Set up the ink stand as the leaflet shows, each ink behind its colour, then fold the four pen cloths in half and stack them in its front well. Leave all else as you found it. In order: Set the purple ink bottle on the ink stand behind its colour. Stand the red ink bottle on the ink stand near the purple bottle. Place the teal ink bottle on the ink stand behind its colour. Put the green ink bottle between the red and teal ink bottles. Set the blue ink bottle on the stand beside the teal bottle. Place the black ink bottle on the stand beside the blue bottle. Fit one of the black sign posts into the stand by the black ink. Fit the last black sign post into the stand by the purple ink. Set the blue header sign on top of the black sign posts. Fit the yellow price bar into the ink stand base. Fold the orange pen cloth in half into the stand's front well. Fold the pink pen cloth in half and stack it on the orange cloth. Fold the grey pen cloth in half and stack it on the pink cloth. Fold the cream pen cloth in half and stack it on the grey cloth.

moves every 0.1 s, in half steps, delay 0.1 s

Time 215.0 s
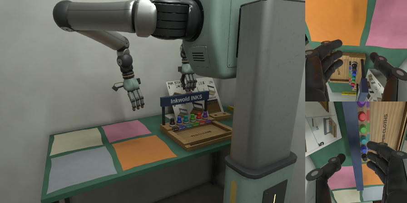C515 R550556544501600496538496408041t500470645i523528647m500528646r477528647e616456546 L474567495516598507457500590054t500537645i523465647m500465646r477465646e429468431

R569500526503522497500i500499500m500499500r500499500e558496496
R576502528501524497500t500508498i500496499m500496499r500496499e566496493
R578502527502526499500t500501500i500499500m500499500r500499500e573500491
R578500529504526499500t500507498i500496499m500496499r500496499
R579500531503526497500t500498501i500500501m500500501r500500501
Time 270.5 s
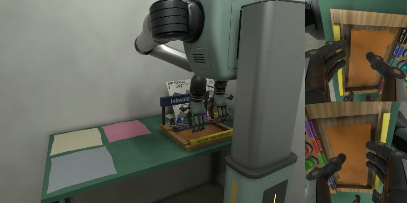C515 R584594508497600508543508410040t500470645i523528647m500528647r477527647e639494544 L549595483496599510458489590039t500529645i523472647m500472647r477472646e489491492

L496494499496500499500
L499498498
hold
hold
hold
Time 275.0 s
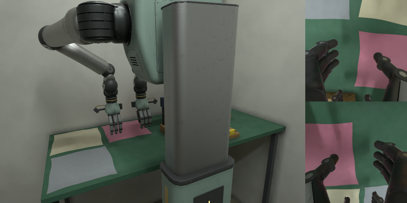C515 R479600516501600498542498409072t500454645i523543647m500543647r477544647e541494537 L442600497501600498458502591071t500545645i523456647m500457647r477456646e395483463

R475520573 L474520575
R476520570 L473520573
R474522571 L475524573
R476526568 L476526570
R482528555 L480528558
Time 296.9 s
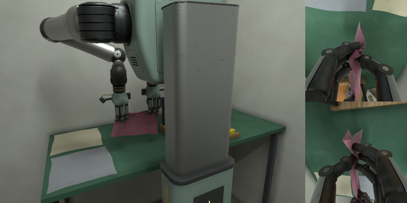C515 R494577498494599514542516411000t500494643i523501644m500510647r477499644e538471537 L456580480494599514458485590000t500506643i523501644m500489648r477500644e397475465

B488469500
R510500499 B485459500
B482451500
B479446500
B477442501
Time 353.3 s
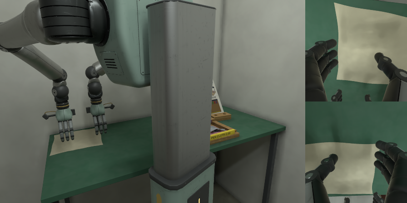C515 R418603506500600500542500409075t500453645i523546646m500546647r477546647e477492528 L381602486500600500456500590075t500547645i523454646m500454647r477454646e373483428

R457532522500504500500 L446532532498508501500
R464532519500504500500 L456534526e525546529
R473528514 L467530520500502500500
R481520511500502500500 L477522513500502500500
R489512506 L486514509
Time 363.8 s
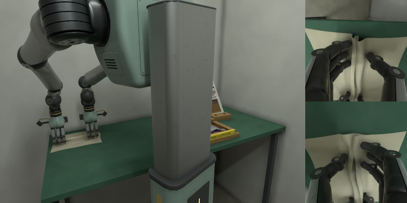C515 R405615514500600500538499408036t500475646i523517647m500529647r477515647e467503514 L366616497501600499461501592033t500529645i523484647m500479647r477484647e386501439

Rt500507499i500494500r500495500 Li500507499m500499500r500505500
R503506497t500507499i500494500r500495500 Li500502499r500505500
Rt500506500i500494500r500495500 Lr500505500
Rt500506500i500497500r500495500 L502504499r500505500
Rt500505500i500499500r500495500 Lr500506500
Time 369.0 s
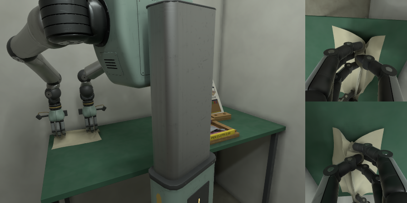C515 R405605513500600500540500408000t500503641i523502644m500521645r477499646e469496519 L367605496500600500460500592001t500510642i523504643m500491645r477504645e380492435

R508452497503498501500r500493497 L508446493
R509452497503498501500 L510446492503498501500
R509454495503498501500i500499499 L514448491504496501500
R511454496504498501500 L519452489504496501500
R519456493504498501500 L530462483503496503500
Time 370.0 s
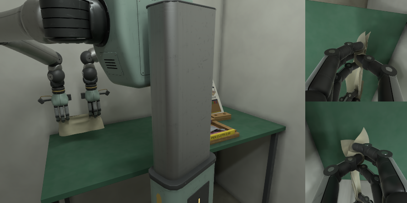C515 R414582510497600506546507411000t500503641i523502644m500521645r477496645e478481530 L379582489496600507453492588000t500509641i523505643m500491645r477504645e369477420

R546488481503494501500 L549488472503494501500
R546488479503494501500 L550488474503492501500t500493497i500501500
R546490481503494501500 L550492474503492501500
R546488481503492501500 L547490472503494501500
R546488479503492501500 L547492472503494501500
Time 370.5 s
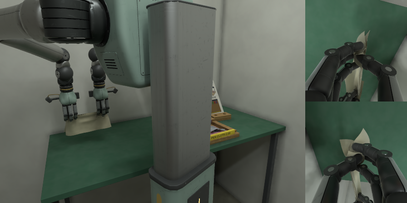C515 R426579505495599509551510414000t500503641i523502644m500521645r477496645e485477535 L393579482494599509448489585000t500509642i523505643m500491646r477504645e367475416

R546490479503494501500 L549494472503494501500m500507498
R548494479503494501500e516488509 L549498472503492501500
R548498481501492502500e515478507 L549500472500492500500
R548500479500492500500e510472503 L551500471500494500500
R548500479502494499500e510480505 L549502470500494500500
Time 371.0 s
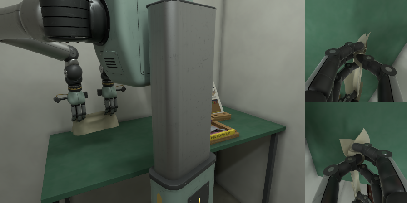C515 R438576499492599511557513419000t500503641i523502644m500521645r477496645e490474538 L406577475492599511442487581000t500509642i523505643m500491646r477504645e368476417

R548500479502494499500e510490505 L549500470500492500500e507494519
R548502479500492500500 L549502472501492502500e515480529
R548502481500492500500 L549502472501494502500e518474534
R548502481501494502500 L549502472501494502500e517486530
R548500479503494501500 L547500470501492502500e520496533
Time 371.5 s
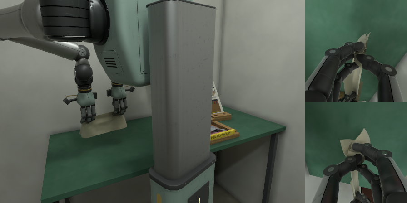C515 R451576494491599511562514423000t500503641i523502644m500521645r477496645e493471539 L419577467491599511438485577000t500509642i523505643m500491646r477504645e371473424

R546498479502492499500 L547500470500492500500e520496533
R540500481500494500500 L540502475500494500500e525488535
R535504485500496500500 L532504478500496500500e527480533
R526502491502496499500 L524502483500496500500e521482524
R517502494 L515502488
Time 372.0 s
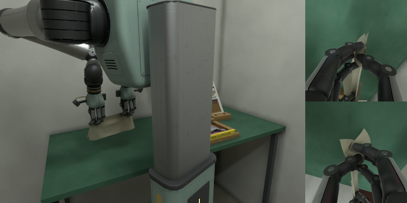C515 R462576489489599511567515427000t500503641i523502644m500521645r477497645e494472540 L431577461489599512433484573000t500509642i523505643m500491646r477503645e378471434

L506502492
R504502499
hold
hold
R503502501500500500500
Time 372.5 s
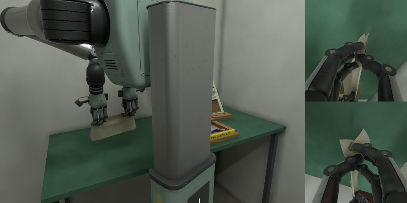C515 R464576488489599512567516428000t500503641i523502644m500521645r477497645e493472540 L433577459490599512433484572000t500509642i523505643m500491646r477503645e380470436

hold
hold
hold
hold
B498497499
B495490495
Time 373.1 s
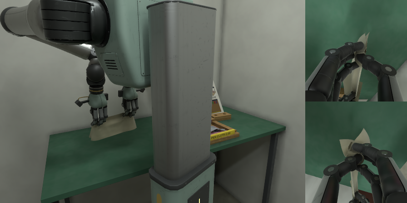C515 R464576488489599511567516428000t500503641i523502644m500521645r477497645e494472540 L433577460490599512433484572000t500509642i523505643m500491646r477503645e380470436

L501502497 B491481491
B486473486
B481465482
B477458479
B474452476
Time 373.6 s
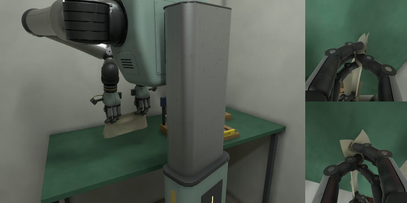C515 R482576493490599512564516425000t500503641i523502644m500521645r477497645e512472543 L451577467490599512436484575000t500509642i523505643m500491646r477503645e393470444

B472448473
B470444471
B469442471
B468441470
B468441470
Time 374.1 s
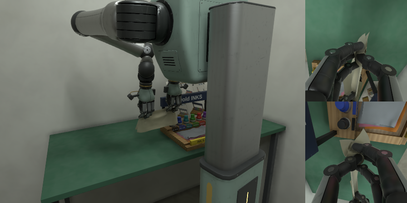C515 R525576503491599513555516418000t500503641i523502644m500521645r477497645e558472550 L491577480492599513445484582000t500509642i523505643m500491646r477503645e430470463

B469443471
B470445471
B473451474
B476456477
B479461480
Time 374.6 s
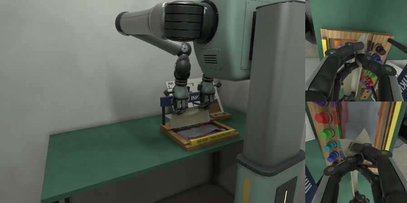C515 R569576508492599514546516413000t500503641i523502644m500521645r477497645e607472551 L533577489493599514454484587000t500509642i523505643m500491646r477503645e470470479

B483468484
B488475488
B492484492
B496493496
hold
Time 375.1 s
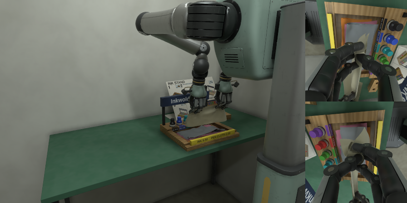C515 R589576509493599514542516411000t500503641i523502644m500521645r477497645e633472549 L552577491493599514458484589000t500509642i523505643m500491646r477503645e492470485

R497502497
hold
hold
hold
hold
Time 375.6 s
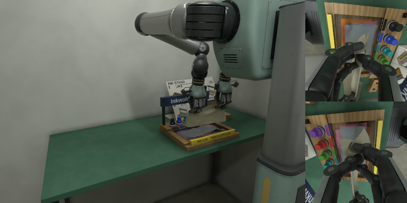C515 R589576509493599514542516411000t500503641i523502644m500521645r477497645e633472549 L551577491494599514458484589000t500509642i523505643m500491646r477503645e492470485

hold
R499502498 L499502498
hold
hold
hold
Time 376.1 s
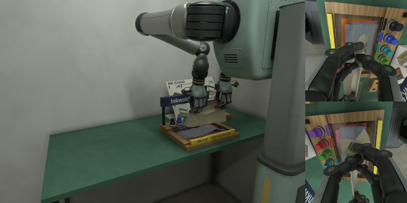C515 R589576508493599514542516411000t500503641i523502644m500521645r477497645e633472549 L551577491494599514458484589000t500509642i523505643m500491646r477503645e493470485

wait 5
R499502503 L496502501
R496504508 L495504504
R492506513 L493506509
R489508517 L490508512
R486508520 L487508517
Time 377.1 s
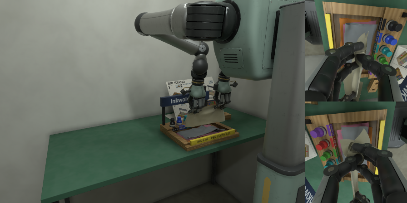C515 R587576511493599514542516411000t500503641i523502644m500521645r477497645e634472549 L550577493494599514458484589000t500509642i523505643m500491646r477503645e492470485

R483508523 L485508518
R483508525 L485510518
R483510525 L486510520
R483510525 L488510519
R483510525 L488508519
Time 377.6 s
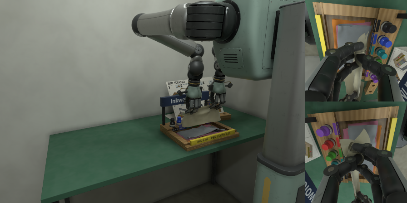C515 R583578517494599514542516411000t500503641i523502644m500521645r477497645e636473549 L547579498493599514458484589000t500509642i523505643m500491646r477503645e489471483

R482508526 L488510519
R483510525 L487512517
R486516520503500501500 L491518512503498501500
R490522514 L494522508505498502500
R496526508505500502500 L499524503505500502500
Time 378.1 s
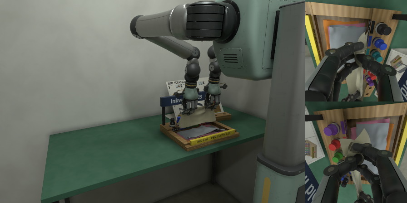C515 R579581524493599515542516411000t500503641i523502644m500521645r477496645e636475549 L544583503493599515458483589000t500509642i523505643m500491646r477504645e487473482

R501528502506500504500e492510501 L501524497505500502500
R505526490506500504500e490512501 L504524492505500502500
R508524482505500502500 L504522488505500502500
R511522477505500502500 L505522485507500502500
R511520477505500502500 L507520485507500502500
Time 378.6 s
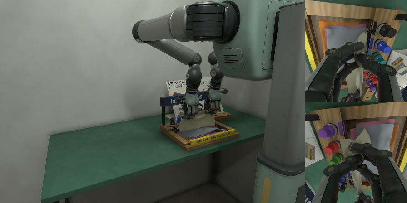C515 R579588522491598519542522412000t500503641i523502644m500521645r477496645e634480549 L544589502491598520458478588000t500509642i523505643m500491646r477504645e489479483

R510518480505500502500 L506518487
R507516483 L505516490503500501500e509506507
R506512487503500501500 L504512492503500501500
R506508492503500501500 L502508493503500501500
L502504495
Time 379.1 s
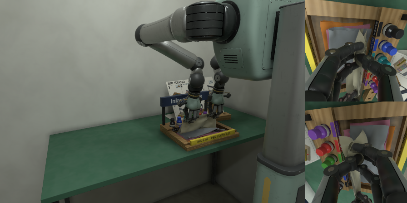C515 R581592518489597523541525413000t500504641i523502644m500521645r477496645e631484549 L545593499489597523458475587000t500509642i523505643m500491646r477504645e492482485

R501502497
hold
hold
R498500501 L500500500
R498500505 L499500503
R496498508502500499500 L497498503503500501500
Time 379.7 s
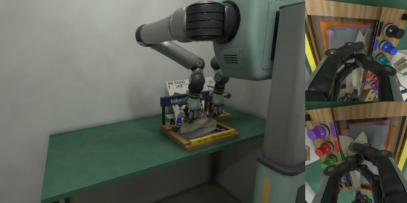C515 R581592518489597523541526413000t500504641i523502644m500521645r477496645e630484548 L546593499489597523458474587000t500509642i523505643m500491646r477504645e492482485

R495498510503500501500 L498496505
R494496513 L496494508
R495496515 L497492510501500502500
R493496515503500501500 L497494510
R493498515 L497494510503500501500
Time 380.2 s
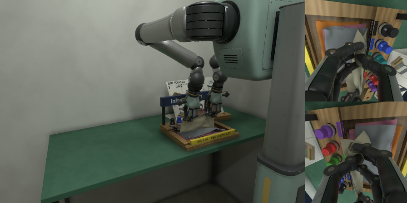C515 R579591522488596525541527413000t500504641i523502644m500521645r477496645e632483549 L545591502488596524459473587000t500509642i523505643m500491646r477504645e492481485

R493496515 L496494508
R493496515503500501500 L496494508503500501500
R493498515 L496500508503500501500
R493502515503500501500 L498508505503500501500
R496510512 L500512500503500501500
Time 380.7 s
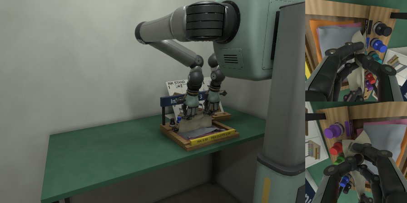C515 R577590527488596526541529414000t500504641i523502644m500521645r477496645e633482549 L544590505487596526459471586000t500509642i523505643m500491646r477504645e492480485

R498516507503500501500 L501514497503500501500
R500518500 L502514493503500501500
R504518492503500501500 L503512490
R506516487 L504512488
R507514485 L505512490503500501500
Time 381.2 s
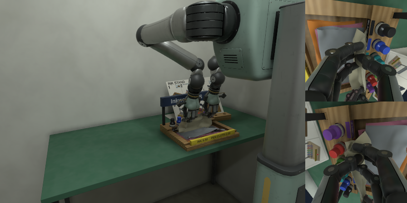C515 R577594528487595528541531414000t500504641i523502644m500521645r477496645e633485549 L544593504486595528459469586000t500509642i523505643m500491646r477504645e493483486

R507512485503502501500 L505512490
R508512482 L504512488
R508512482 L503512490
R507512483e491504499 L503512490
R507512485 L504512488
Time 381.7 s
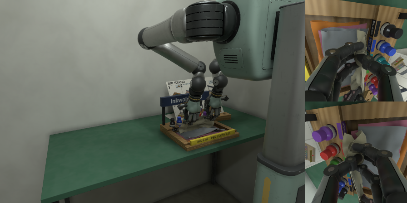C515 R579597524486595529540532414000t500504641i523502644m500521645r477496645e631488548 L545596502486595529460468586000t500509642i523505643m500491646r477504645e495486487

R508510482503500501500 L504510488503500501500
R510508480 L505510490
R508508482 L505510490
R507508485t500507497 L505510490
R506506487503500501500 L504508492503500501500
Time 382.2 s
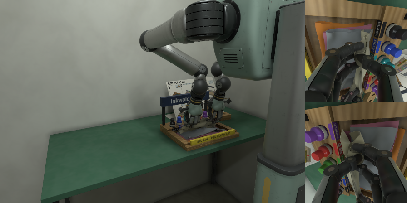C515 R581599519486594530540533415000t500504641i523502644m500521645r477496645e628491547 L546599499485594530460467585000t500509642i523505643m500491646r477504645e496488487

R507504489 L502506495
R506504492 L502504495
Rt500507496i500498500m500494499
hold
hold
hold
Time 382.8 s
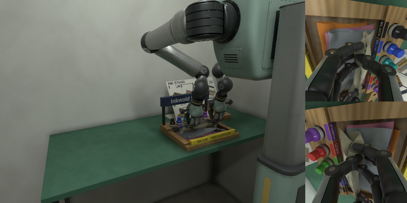C515 R582600517485594531540535415000t500505641i523501644m500522646r477496645e627492547 L547600498485594531460466585000t500509642i523505643m500491646r477504645e498490488

R501502496i500499499 L502502495
R503502490m500493498 L504504492
R506502487 L504504488
R509504484 L505504485
R510506480 L508506482
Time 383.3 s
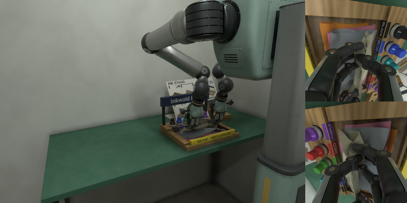C515 R582600516485594531540535415000t500505641i523500643m500522646r477495645e626493547 L547600496485594531460466585000t500509642i523505643m500491646r477504645e498491488

R511506477 L510508480499500498500
R510506480 L508508482
R507504483499500498500 L506506487
R506504487 L505504490
R506504492 L504502492
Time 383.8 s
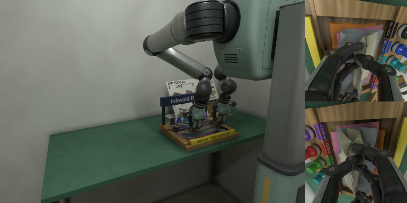C515 R585601511486594531540534415000t500505641i523500643m500522646r477495645e623496545 L549602492486594531460466585000t500509642i523505643m500491646r477504645e500493489

L502502495
hold
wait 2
R499500503 L499502498
R496500506 L498502501e501492502
R495502510
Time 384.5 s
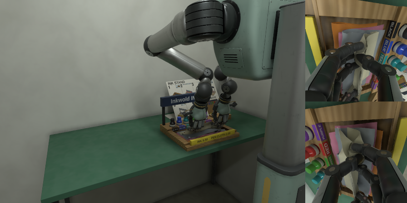C515 R585602511486594531540534415000t500505641i523500643m500522646r477495644e623496545 L550602492486594531460466585000t500509642i523505643m500491646r477504645e501494489

R495502515501500502500 L499500503
R493502515e511486507
R493502515 L498502501
R495502510 L498502501
R498502507 L498502501
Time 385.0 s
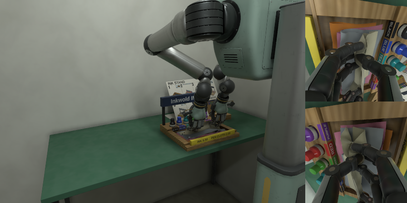C515 R583602515485594531540534415000t500505641i523500643m500522646r477495645e625494546 L549602493486594531460466585000t500509642i523505643m500491646r477504645e501493489

R499500503
hold
hold
R502502499
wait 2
R500500500 L499500498
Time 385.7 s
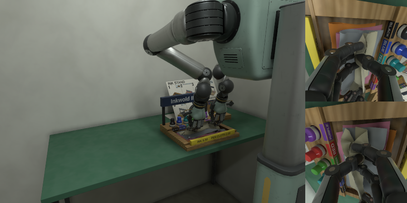C515 R583602516485594531540534415000t500505641i523500643m500522646r477495645e626494546 L549602493486594531460466585000t500509642i523505643m500491646r477504645e501493489

R499496503 L498498501
R498490505498500501500 L499498503
R496488506 L499498503
R494486508499500498500 L497496503
R494484508499500498500 L497494503
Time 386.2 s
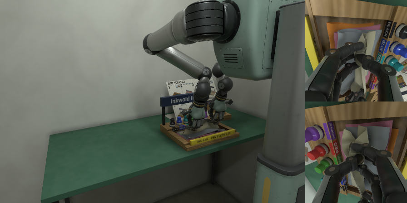C515 R582599517485594530540534415000t500505641i523500643m500522646r477496645e627492547 L549601494486594531460466585000t500509642i523505643m500491646r477504645e500492489

R494482508 L498494505498500501500
R493482511 L498494505
R494486513 L498496507
R492488513497500499500 L496496508499500498500
R491488516 L496496508
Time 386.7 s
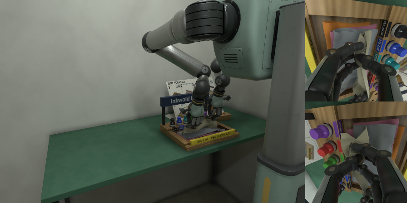C515 R580595520486595529541533415000t500505641i523500643m500522646r477496645e628487548 L548599496486594530460467586000t500509642i523505643m500491646r477504645e499490489

R489490517 L498496505
R491492516 L498496505
R491490516 L498496507498500501500
R491490516 L498498507
R492494518497500499500 L500500506
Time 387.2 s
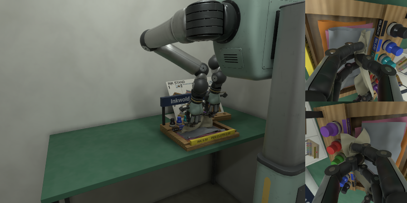C515 R577591525486595528541532414000t500505641i523500643m500522646r477496645e630484548 L547598499486595529460468586000t500509642i523505643m500491646r477504644e497488488

R495504515 L502504499
R498514511 L504506492
R503520503 L502508489502500499500
R505520496503502501500 L502508489
R509518488 L502508487
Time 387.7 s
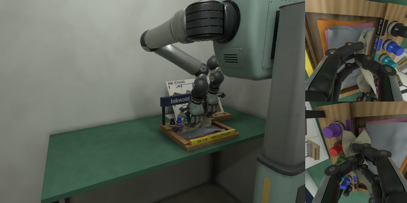C515 R576594528487595527541530414000t500505641i523500643m500522646r477498646e632485549 L548598499486595529460468586000t500509642i523505643m500491646r477505644e497488488

R511516483 L502508487
R511514483503500501500 L503508486501500502500
R511514483e490506497 L503508486503500501500
R510514481 L502506487
R510514480 L502506487
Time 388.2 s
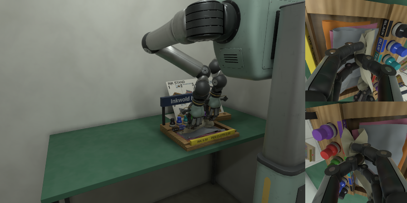C515 R578597524486595529541532414000t500505641i523500643m500522646r477498646e630488548 L548600496486594530460467585000t500509642i523505643m500491646r477505644e499491488

R512514479503500501500 L502508487
R512512481 L504508488503500501500
R509510484 L503506490
R507510485 L502504493
R506508487 L502504493
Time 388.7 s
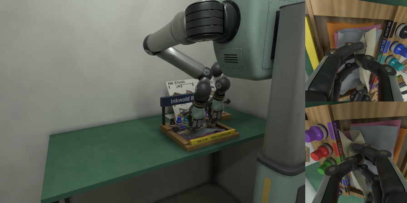C515 R580600519485594530541533415000t500505641i523500643m500522646r477497645e628491547 L549601494485594531460466585000t500509642i523505643m500491646r477505644e500493489

R504504492503500501500
R502502495
R501502497
hold
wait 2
R501502497499502498500r500496498 L501502496
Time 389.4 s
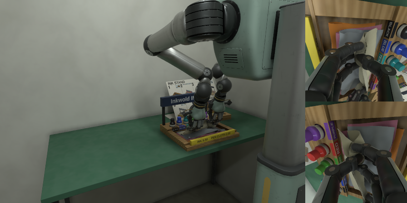C515 R581601518485594531541534415000t500505641i523500643m500522646r477497645e627493547 L549602493485594531460466585000t500509642i523505643m500491646r477505644e501493489

R503502497497502499500t500497500i500506502m500496499r500504500 L501502496498500501500t500500499i500492502m500501499r500494501
R505502496t500479503i500519503m500502500r500517501 L501502496497500499500t500511502i500478503m500489500r500479502
R505502496497500499500t500467504i500520503m500505501r500530502 Lt500520503i500473503m500482500r500474502
Rt500469503i500523502m500507501r500526501 Lt500520503m500482501r500479501
Rr500519501 Lt500514502i500482501r500482501
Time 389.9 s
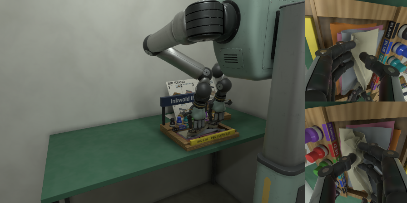C515 R582601518486595529540532414020t500486644i523516646m500524646r477515647e628493547 L549602492486594530460467585021t500519644i523486646m500481646r477486646e500493489

Rr500509500 Lr500489500
Rm500501500
hold
hold
hold
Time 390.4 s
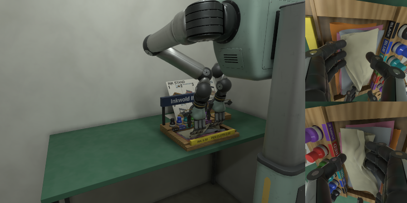C515 R581601518486595529540532414039t500471645i523528647m500528647r477528647e628493547 L549602493486594530460467585039t500529645i523472647m500473647r477472646e500493489

R502502495 L501502497497498499500
R505502490497500499500 L502502495
R505504485495500498500 L504502494496500499500
R508504482495500498500 L506502492493500498500
R512502479494500496500 L506500492492500496500
R511502477492500496500 L503500490492500496500
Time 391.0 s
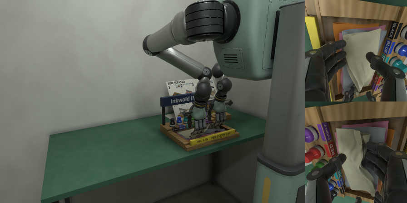C515 R583602515488596526541529413040t500471645i523528647m500528647r477528647e628493547 L550602492487596526459471586039t500529645i523472647m500473647r477472646e499493488

R510502475492500496500 L503502490492500496500
R510500475492500496500 L505500490492500494500
R510498475492500496500 L506498487492500494500
R511496477492500496500 L507494485492500496500
R511494477492500496500 L507492485492500496500e500486500
